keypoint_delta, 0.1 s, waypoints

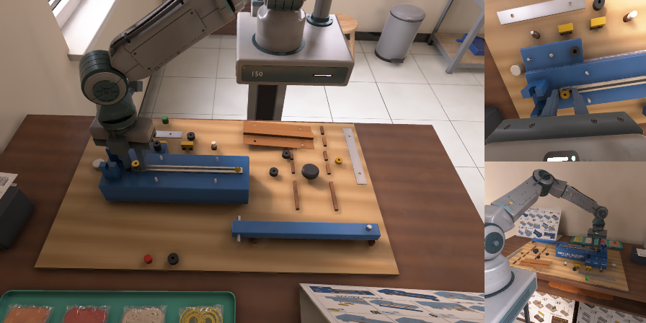R -222 549 440, 0 100 0, 100 0 -9, 26. Base. Camera 646, 2 77 63, 100 -3 0

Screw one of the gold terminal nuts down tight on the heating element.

R500500500504500477497500523 B500500500
